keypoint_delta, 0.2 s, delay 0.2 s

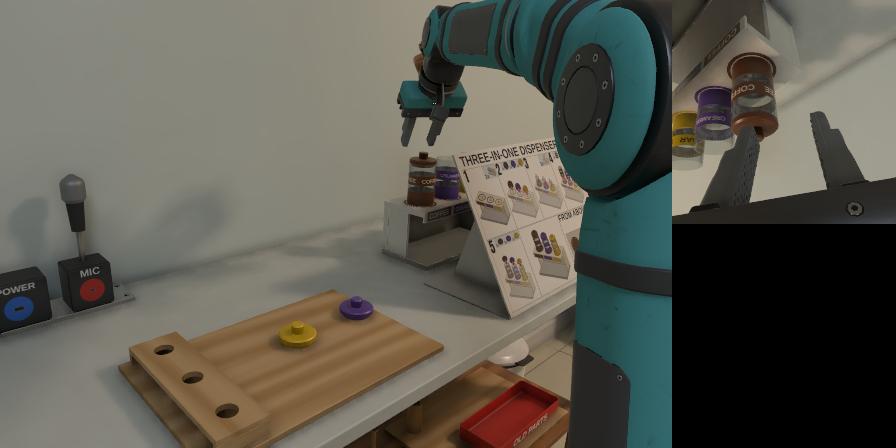R 162 151 1012, -11 82 56, -98 0 -19, 41. Camera 1249, 1 31 95, 100 -2 0

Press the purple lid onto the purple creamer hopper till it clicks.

R459542397494501500496501495
